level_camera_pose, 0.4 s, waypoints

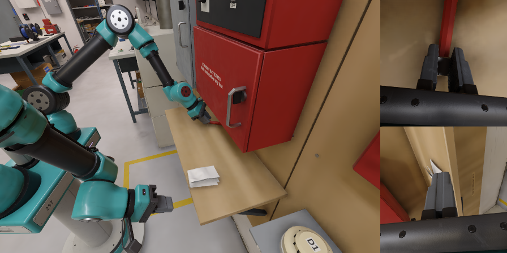R -98 475 259, 82 53 23, -51 85 -14, 0. L 47 506 716, 59 81 -5, -32 17 -93, 17. Camera 532, -4 61 79, 100 7 0
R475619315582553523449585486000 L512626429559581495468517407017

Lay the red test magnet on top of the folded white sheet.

L504618419558581498479513403000
